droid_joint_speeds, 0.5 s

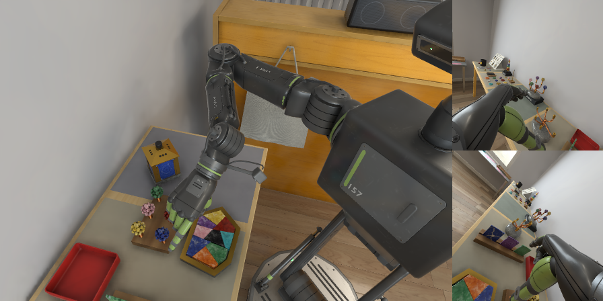R joints 96 74 -101 138 43 -50 49, 433 -201 184, 30 0 -95, 83 50 26, 72, tips 15 -12 123, 16 106 124, 6 44 74, -10 40 66, -21 39 59. L joints 42 38 -17 142 34 -88 92, 462 135 345, 49 -68 -55, -87 -44 -24, 96, tips 15 12 123, 21 -106 124, 4 -106 125, -13 -107 122, -28 -104 102. Torso joints 456. Base. Camera 529 94 755, -38 -58 -72, -85 52 3

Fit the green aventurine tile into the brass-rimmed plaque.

[0.31, -0.15, 0.09, -0.09, 0.43, -0.16, -0.10, 0.25, 0.000, 0.000, 0.000, 0.000, 0.000, 0.000, 0.000, 0.000, 0.000, 0.000, 0.000, 0.000, 0.000, 0.000, 0.000, 0.00, 0.00, 0.00, 0.00, 0.00, 0.00, 0.00, 0.00, 0.000, 0.000, 0.000, 0.000, 0.000, 0.000, 0.000, 0.000, 0.000, 0.000, 0.000, 0.000, 0.000, 0.000, 0.000, 0.001, 0.000, 0.000, 0.000]
